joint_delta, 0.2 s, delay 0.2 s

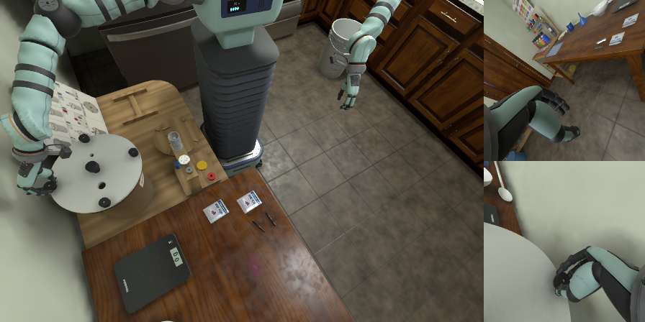R joints 25 88 -43 61 86 -50 60, 405 -733 236, -1 2 -100, 59 -81 -2, 15, tips 5 25 103, 19 50 105, -1 54 105. L joints 63 87 -89 125 49 -44 79, 411 288 223, 0 0 -100, -97 26 0, 32, tips 13 -17 104, 17 -61 105, 3 -62 105. Torso joints 355. Base. Camera 788 -346 868, -38 23 -90, 38 92 7

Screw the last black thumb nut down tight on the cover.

R519498485511454447634485t519545469i498473485m505482492 L499501500502498500501501t500500499i500500500m500500500 B500500500
